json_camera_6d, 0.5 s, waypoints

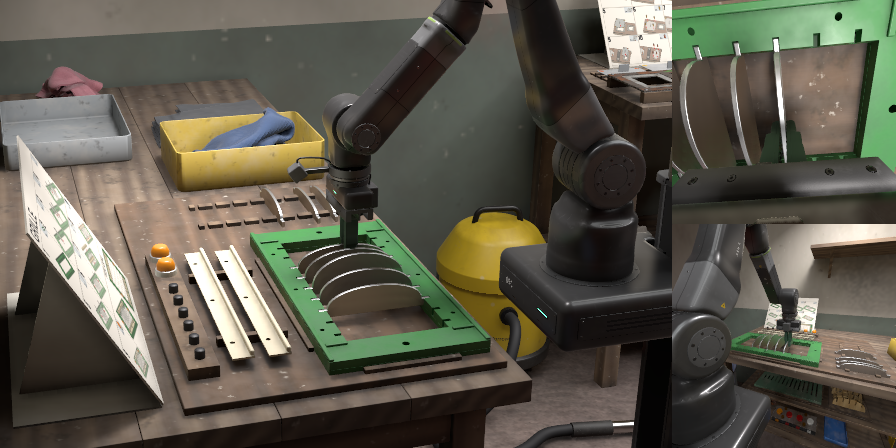R 21 45 1853, 0 93 36, -29 -35 89, 5. Base. Camera 1625, 0 -93 -36
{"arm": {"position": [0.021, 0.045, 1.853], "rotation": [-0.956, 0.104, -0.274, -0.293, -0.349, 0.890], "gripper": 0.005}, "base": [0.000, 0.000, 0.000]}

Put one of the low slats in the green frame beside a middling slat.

{"arm": {"position": [0.021, 0.039, 1.851], "rotation": [-0.958, 0.100, -0.269, -0.287, -0.350, 0.892], "gripper": 0.020}, "base": [0.000, 0.000, 0.000]}
